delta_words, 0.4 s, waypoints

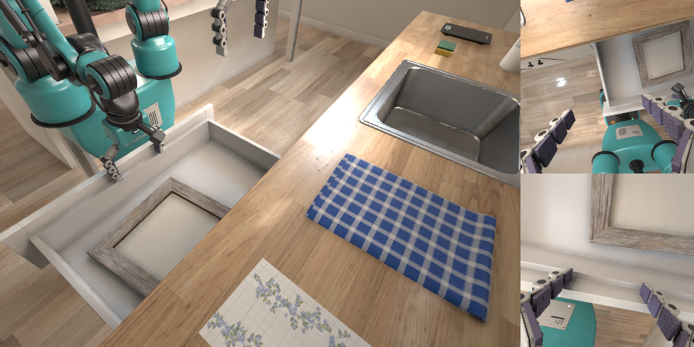R -284 510 470, -11 99 8, -58 0 -82, 116. L -25 237 580, 0 100 0, -58 0 -82, 116. Camera 592, 5 75 66, 100 -6 0

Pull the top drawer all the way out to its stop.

R left 65 away 46 tipaway 0 close 1 L right 0 tipaway 0
